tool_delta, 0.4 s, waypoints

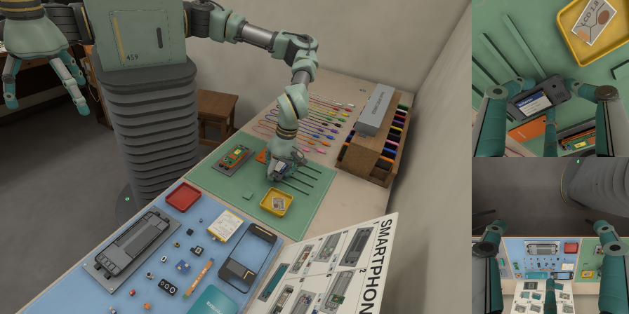R -352 270 485, 0 100 0, 89 0 45, 142, tips 0 -82 147, 71 41 147, -71 41 147. L 165 562 588, -2 100 -3, -55 -4 -83, 55, tips 0 35 146, 31 -17 146, -31 -17 146. Base. Camera 584, 4 65 76, 100 -6 0

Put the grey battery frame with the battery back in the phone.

R500499500500500500500 L500501480500500501485t500491497i487507496m513507496 B500500500
